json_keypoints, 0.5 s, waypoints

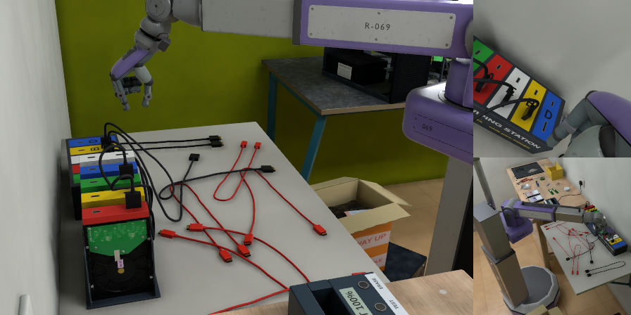R 483 -580 174, -18 1 -98, 88 -45 -17, 11, tips 15 26 122, 15 69 123, 6 36 87, -9 31 78, -18 33 70. Base. Camera 971 518 604, -52 -74 -43, -82 57 2
{"arm": {"points": [505.1, -581.2, 291.6, 469.6, -573.1, 176.2, 497.2, -587.0, 171.0], "thumb": [14.6, 26.3, 121.9], "index": [15.0, 69.0, 123.0], "middle": [5.9, 36.4, 86.5], "ring": [-8.7, 31.4, 78.3], "little": [-18.4, 32.6, 70.0]}, "base": [0.0, 0.0, 0.000]}

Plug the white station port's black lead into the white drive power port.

{"arm": {"points": [434.9, -505.3, 197.8, 369.4, -549.5, 106.1, 393.6, -569.4, 103.8], "thumb": [14.7, 26.2, 121.8], "index": [15.0, 69.2, 122.8], "middle": [5.9, 35.9, 85.9], "ring": [-8.8, 31.2, 77.2], "little": [-18.0, 32.3, 69.8]}, "base": [0.0, -0.1, 0.000]}
